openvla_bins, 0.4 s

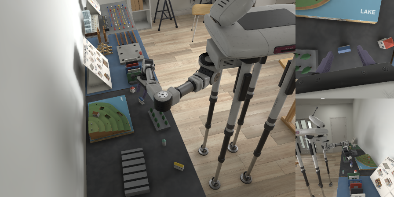R -47 -34 1525, -21 83 52, -53 -54 65, 68. Base. Camera 1084, -8 -73 -68

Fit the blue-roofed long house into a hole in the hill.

129 150 143 127 130 130 157 128 128 128
